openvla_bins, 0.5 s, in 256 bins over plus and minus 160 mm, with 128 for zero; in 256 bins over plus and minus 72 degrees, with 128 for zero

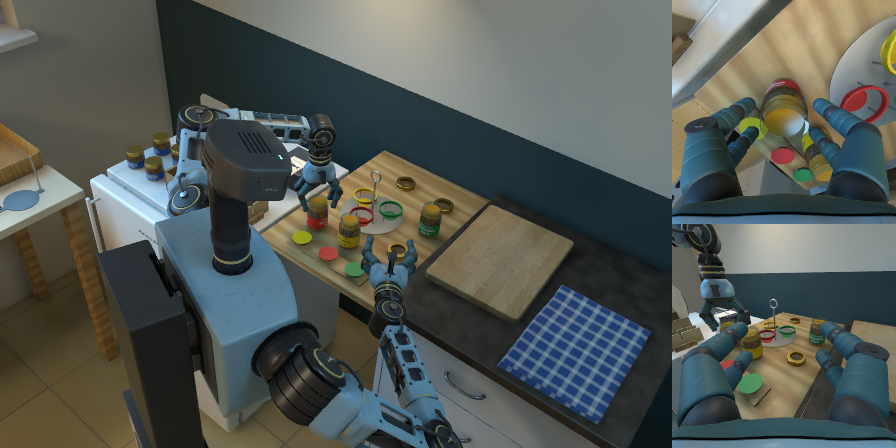R 124 57 1492, 8 -64 77, 100 9 -3, 75, tips 19 -45 131, 19 46 131, -19 46 131, -19 -46 131. L -48 -61 1735, -5 77 64, 97 -12 22, 59, tips 19 38 131, 19 -37 131, -19 -37 131, -19 38 131. Base. Camera 1158, 5 -77 -64

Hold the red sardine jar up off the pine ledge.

128 128 128 128 128 128 170 128 128 128 128 128 128 128 128 128 128 128 128 128 128 128 128 128 128 17 128 105 123 128 159 120 128 159 120 128 99 121 128 128 128
